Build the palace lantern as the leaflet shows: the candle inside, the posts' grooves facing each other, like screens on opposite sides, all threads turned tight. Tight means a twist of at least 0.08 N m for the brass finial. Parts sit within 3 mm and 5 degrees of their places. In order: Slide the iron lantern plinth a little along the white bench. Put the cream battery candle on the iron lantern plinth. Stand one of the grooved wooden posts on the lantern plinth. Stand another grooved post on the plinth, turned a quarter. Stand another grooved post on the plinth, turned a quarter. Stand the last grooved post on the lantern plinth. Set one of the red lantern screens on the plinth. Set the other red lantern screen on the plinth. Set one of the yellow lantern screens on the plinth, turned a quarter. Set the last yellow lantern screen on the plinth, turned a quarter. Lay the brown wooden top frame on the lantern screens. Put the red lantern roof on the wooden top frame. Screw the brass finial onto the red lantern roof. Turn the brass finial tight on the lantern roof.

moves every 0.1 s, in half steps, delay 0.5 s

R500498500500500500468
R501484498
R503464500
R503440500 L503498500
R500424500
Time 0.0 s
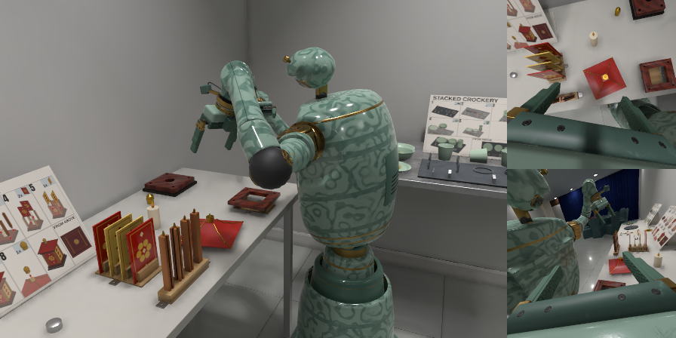C520 R501586635498507400400501502110e551635687 L467585524462590520572515568110e507575455

R500414500
R501410498e452446501
R503418500e456450499
R503432500
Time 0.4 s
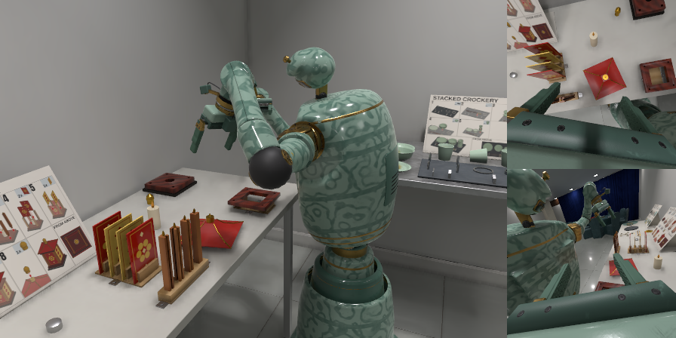C520 R501581635499507400400501501078e549634688 L467586524462590520572515568110e507575455

R501456498
R500480500
hold
hold
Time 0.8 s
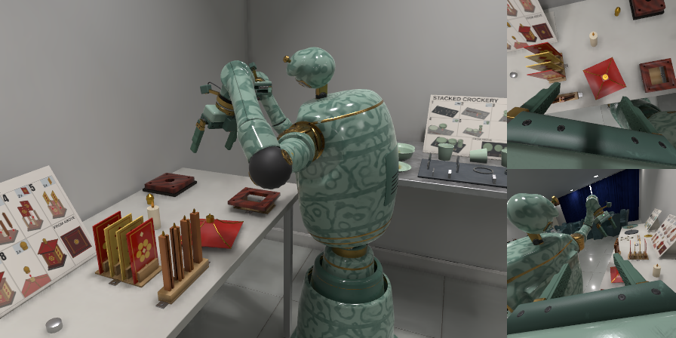C520 R501564635499507400400501501078e540623689 L467585524462591520572515568110e507575455

hold
B500501505
B501504517
B501509533
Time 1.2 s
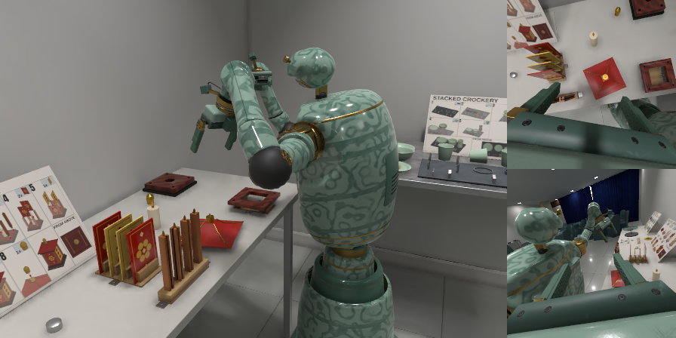C520 R501556635499507400400502501078e535616689 L467585524462591520572515568110e507575455

R499498494 B501513549
B501516561
R502498497 B502517568
B502518571
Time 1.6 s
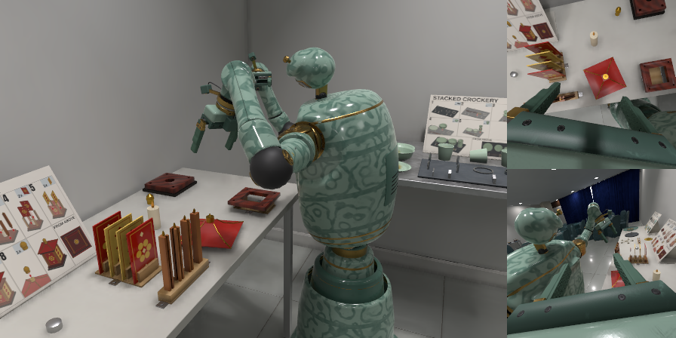C520 R500556634499506400400501501078e534616689 L467585523462591519571515569110e507575455

B501518570
B501516564
B501513552
B501510537
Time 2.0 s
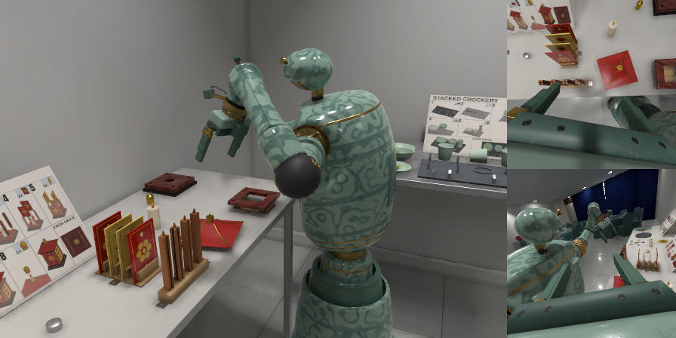C520 R489556617514507401401501486078e517616678 L473585502460591514560515578110e520575442

B501505520
hold
hold
hold
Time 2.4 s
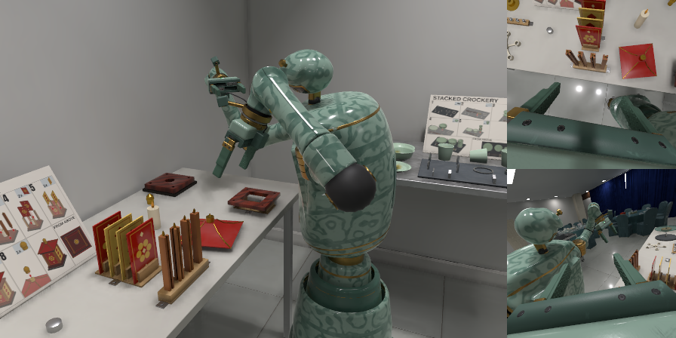C520 R478556592533507406406502467078e493616657 L484586476458590506544515589110e543575427

hold
hold
hold
hold
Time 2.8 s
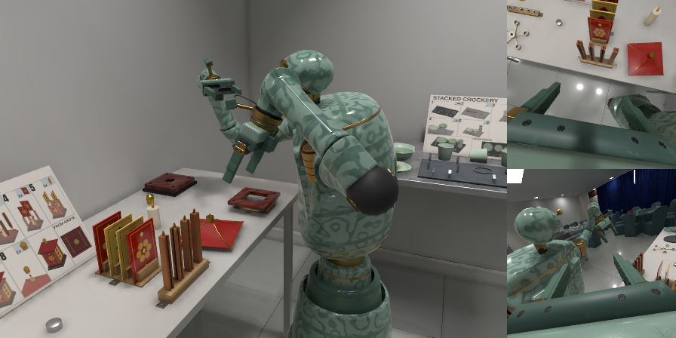C520 R476556586538507408407501462078e486616649 L488585470458590504539515591110e552575422

hold
R499502502
R490516513502504501500
R479534524506510502500
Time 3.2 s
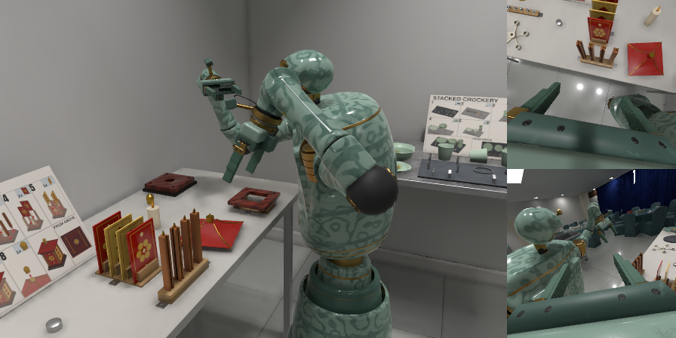C520 R476556586538507408407501462078e486616649 L488585470458591504540515591110e552575422

R466550537509514504500
R460562545512516504500
R455570552512518504500
R451576554513520503500
R449578557515520504500
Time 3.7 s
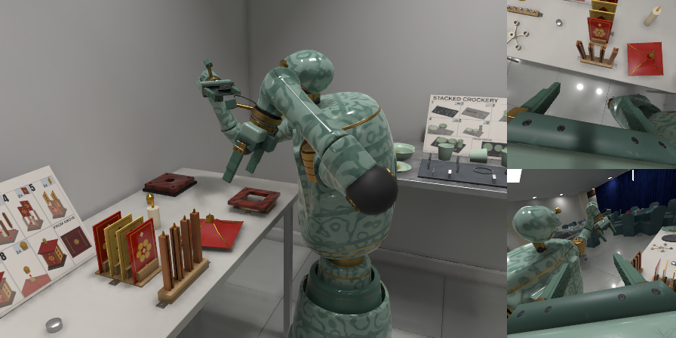C520 R475558587536508407407501464078e487617650 L488586470458591504540515591110e552575422

R448578558515522504500e541506542
R449578557515522504500e538506536
R449578557516522502500e534504534
R449580557514520501500
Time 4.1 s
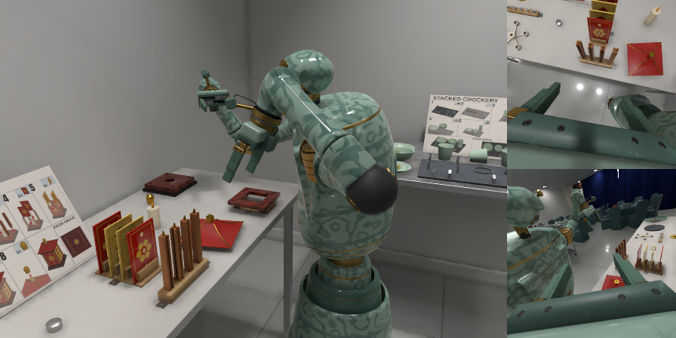C520 R466572597524516404403501476078e494620660 L488585470458590504540515591110e552575422

R448578558514520501500
R448578558516522499500
R448578558516522499500
R449578559516522499500
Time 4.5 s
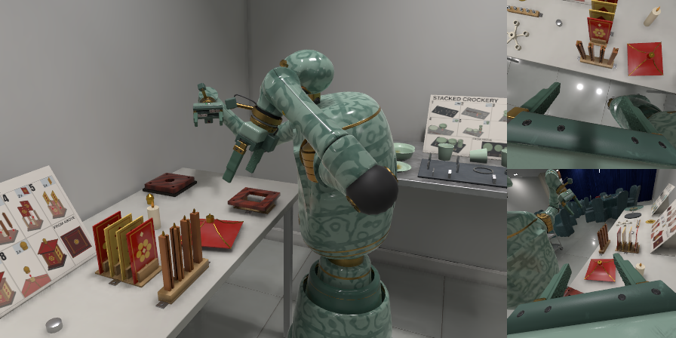C520 R455589609509526404400501491078e503622670 L488585470458590504540515591110e552575422

R451578558516522499500
R449578559516522499500
R448578558515522497500
R449578559515522497500e493502492
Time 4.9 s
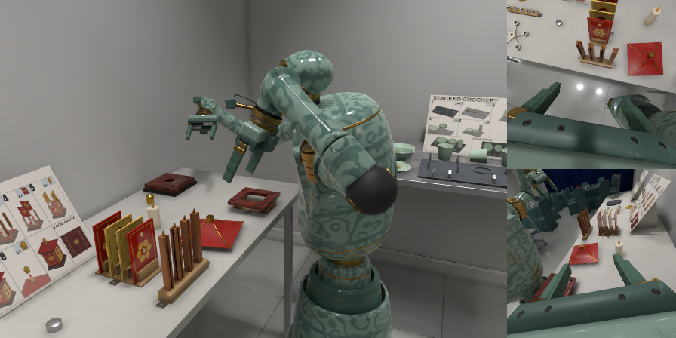C520 R444605622495535407400501506078e509621675 L488585470458590504540515591110e552575422

R451576558514522498500
R454570553512520497500
R459562547511518496500
R466548537510514497500
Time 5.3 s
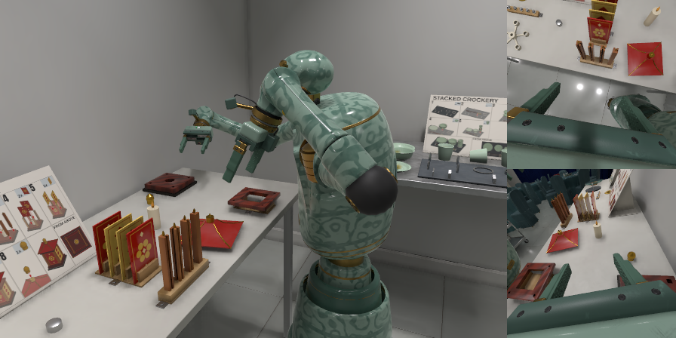C520 R434622634481545413402500521078e512621678 L488585471458590504540515591110e552575422

R477534527508510499500
R485518516506506499500
R492510507503504500500
hold
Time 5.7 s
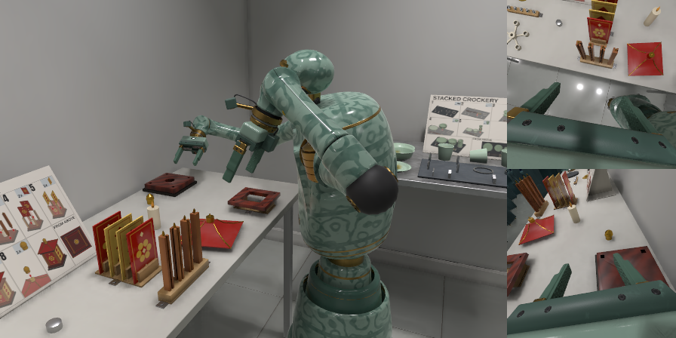C520 R424638646471553421406501535078e510621676 L488585471458590504540515591110e552575422

R500500500
hold
hold
R496516489
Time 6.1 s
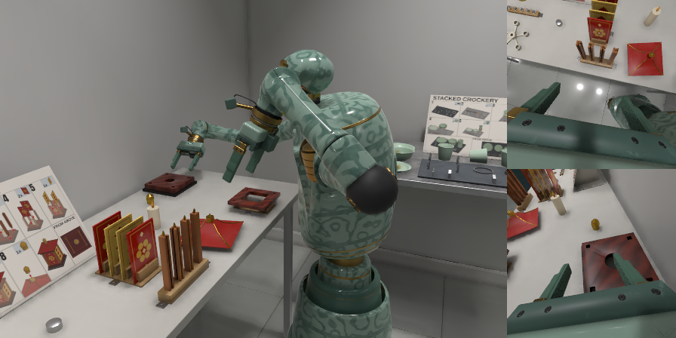C520 R420644651467557425408500540078e508620675 L488585471458590504540515591110e552575422

R491534478500502500500
R490546470
R490546470498502499500
R491540476
R493532482
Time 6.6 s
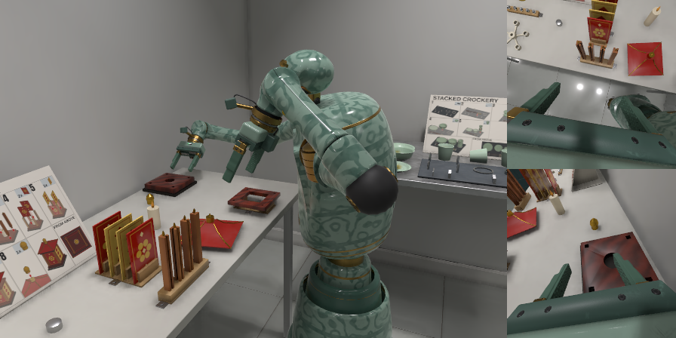C520 R419645651466558425409500541078e508620674 L488585471458591504540515591110e552575422

R496516492
R500504497
hold
hold
